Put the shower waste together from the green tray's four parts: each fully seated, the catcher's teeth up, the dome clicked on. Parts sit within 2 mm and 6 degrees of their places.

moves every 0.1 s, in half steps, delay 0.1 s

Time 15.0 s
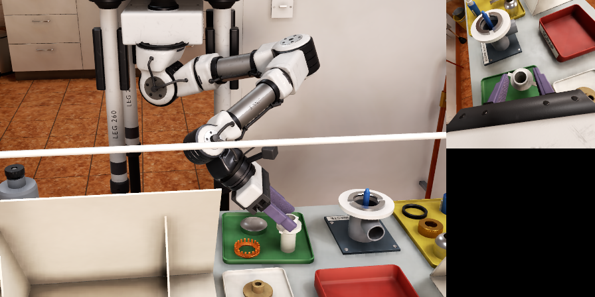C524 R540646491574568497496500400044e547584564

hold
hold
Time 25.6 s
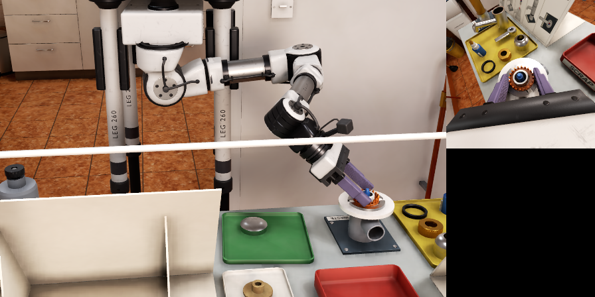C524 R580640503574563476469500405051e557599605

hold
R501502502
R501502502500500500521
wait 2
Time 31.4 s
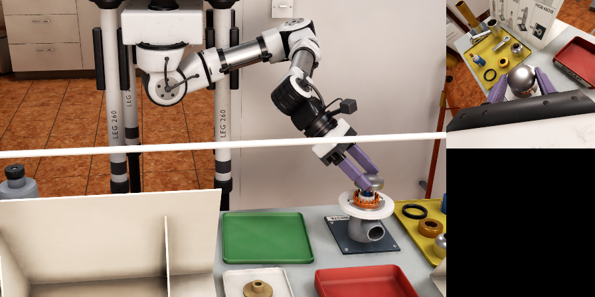C524 R580630503569564466456500410057e554584611

R498510501
R497518500
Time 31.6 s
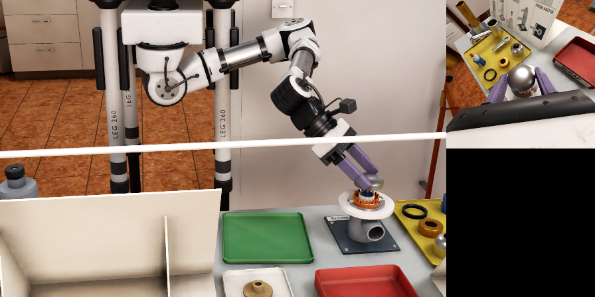C524 R580630503569564466456500410057e554584611

R497520500
R497518500
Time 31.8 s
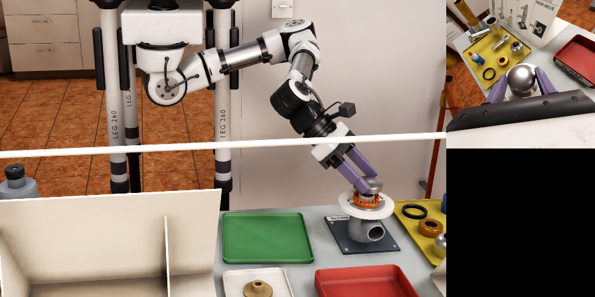C524 R580633503569564466456500410057e554585611

R500514500
R500510500
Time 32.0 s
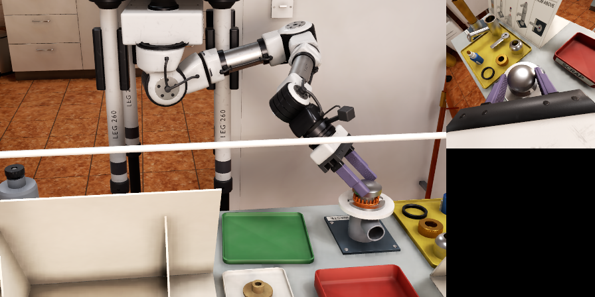C524 R580635503569564466456500410057e554587611

R501506502
hold
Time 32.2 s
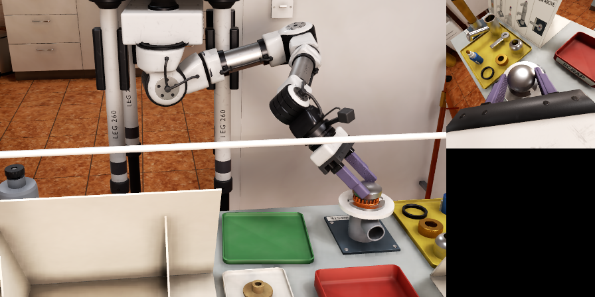C524 R580635503569564466456500410057e555587611

hold
R502508499
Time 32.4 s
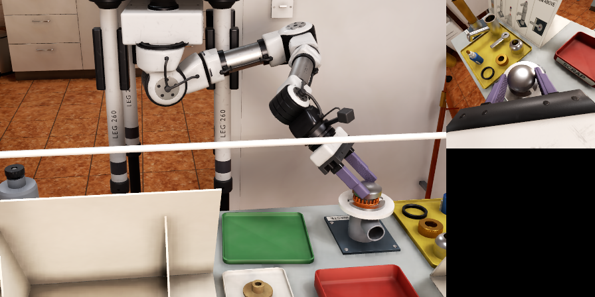C524 R580635503569564466456500410057e555587611

R503514497
R502516499501500502500e500500497
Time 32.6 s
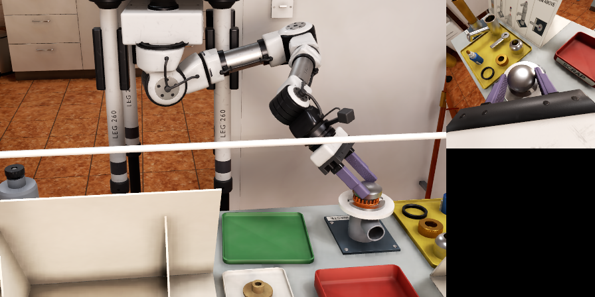C524 R580635503569564466456500410057e555587611

R502520499
R500520497
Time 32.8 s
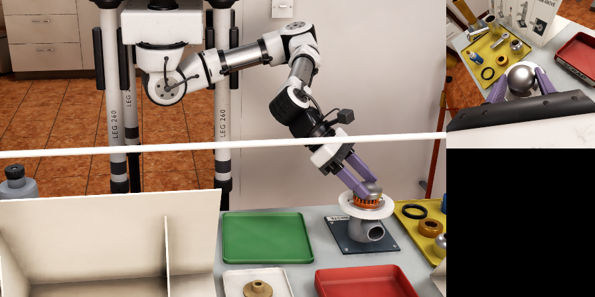C524 R580635503570563466456500410057e555587611

R502520499
R502520499
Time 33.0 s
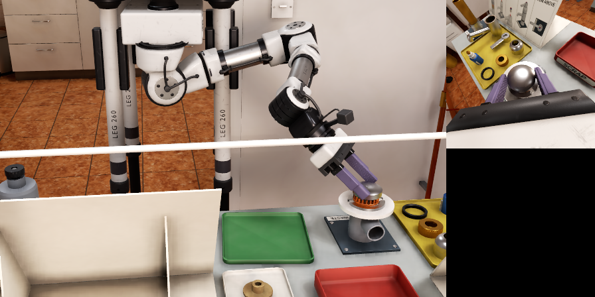C524 R580636503570563466456500410057e554586610

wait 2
R500512500
R500504500503500503517
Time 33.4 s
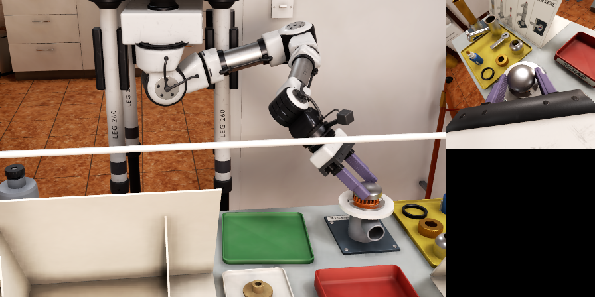C524 R580636503570563466456500410057e554587610

R500502500
hold
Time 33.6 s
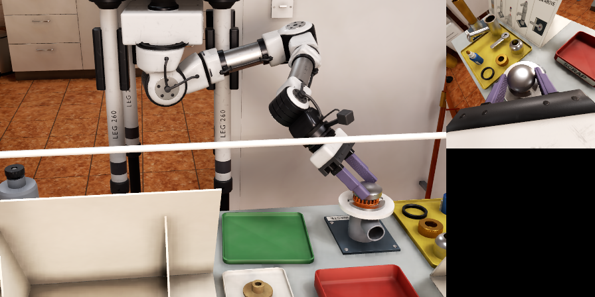C524 R580636503570563466456501410057e554586611

hold
hold
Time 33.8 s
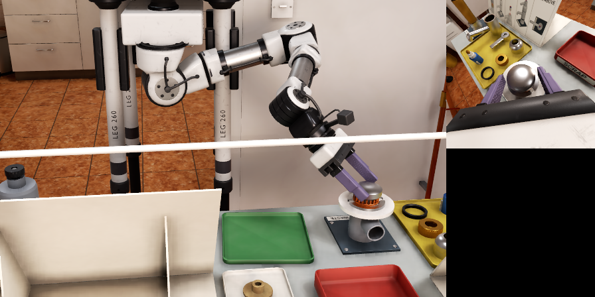C524 R580636503569564467456501410073e554586611

hold
R500494500
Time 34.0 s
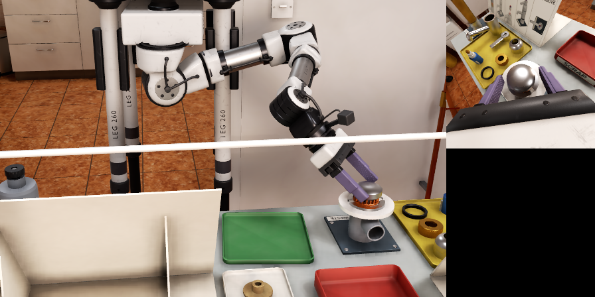C524 R580636503569564467456501410074e554586611

R496468501
R488438504500500500522
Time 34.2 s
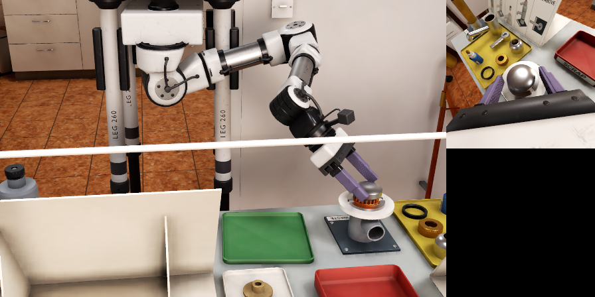C524 R580635503569564467456501410074e554586611

R469422515
R454422522e494486521
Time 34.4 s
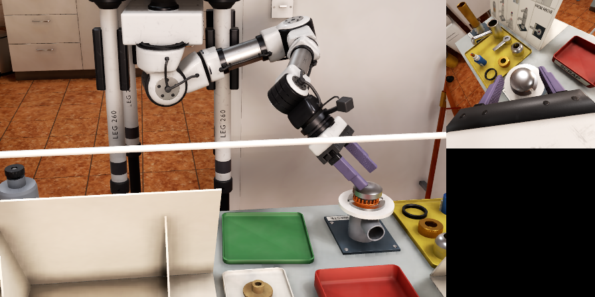C524 R578627504569564467456501410074e553583611

R449438526e497498518
R455456524
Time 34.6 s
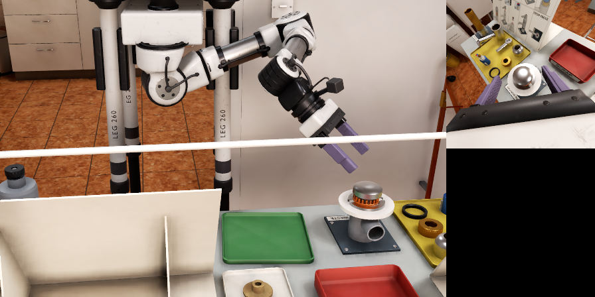C524 R571618507569564466456500410096e552581614

R470476514
hold
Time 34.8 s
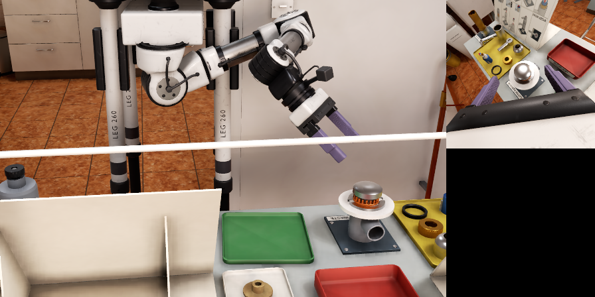C524 R568615509569564466456501410096e551579615

hold
hold
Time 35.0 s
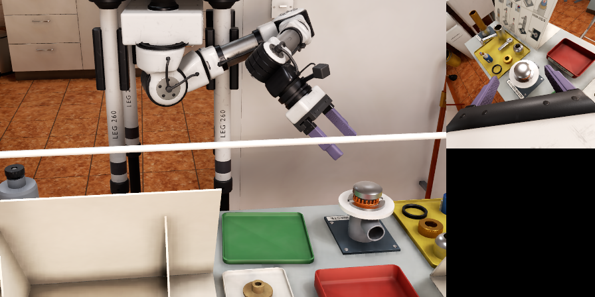C524 R568615509569564467456501410096e551579615

hold
hold
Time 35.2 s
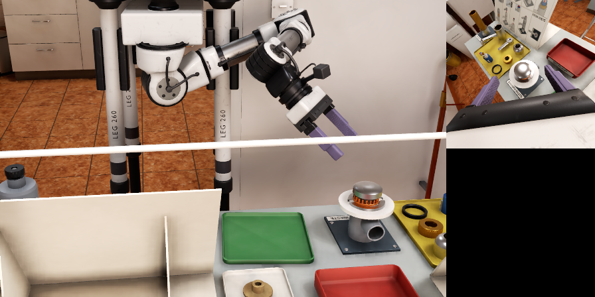C524 R568615509569564467456501410096e551579615

hold
hold
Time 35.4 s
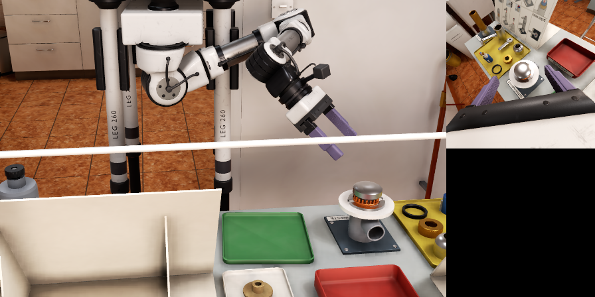C524 R568615509569564467456501410096e551579615

hold
hold
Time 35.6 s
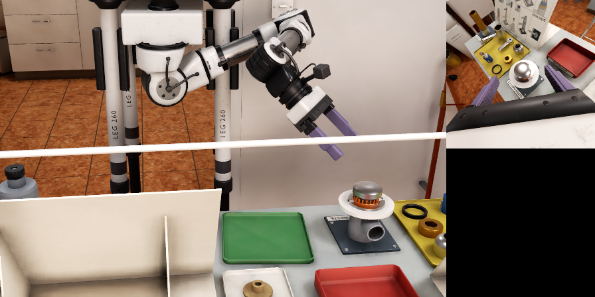C524 R568615509569564467456501410096e551579615

hold
hold
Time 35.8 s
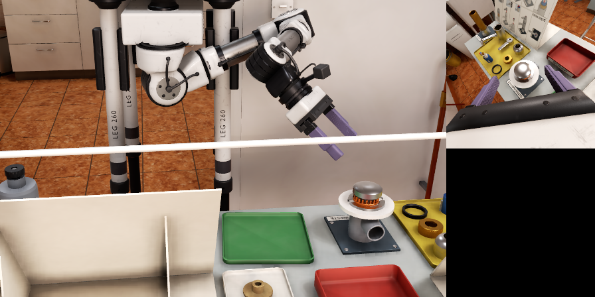C524 R568615509569564467456501410096e551579615

done
